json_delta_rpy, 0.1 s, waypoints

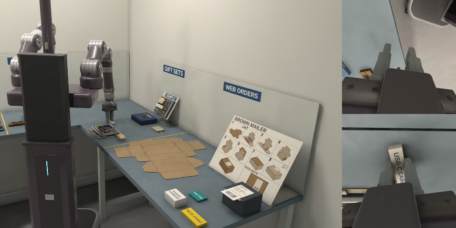R 437 -226 25, 0 0 -100, 66 -75 0, 21. L 291 129 146, 0 0 -100, -99 -10 0, 30. Base. Camera -1693 -569 742, 95 -4 -29, -3 -100 4

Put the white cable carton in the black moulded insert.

{"right": {"position": {"x": -0.5, "y": -0.1, "z": 6.0}, "rotation": {"roll": -0.3, "pitch": 0.3, "yaw": 0.3}, "grip": 0.19}, "left": {"position": {"x": 0.0, "y": 0.0, "z": -0.4}, "rotation": {"roll": 0.0, "pitch": 0.0, "yaw": -0.2}}, "base": {"forward": 0.0, "left": 0.0, "turn_left": 0.1}}
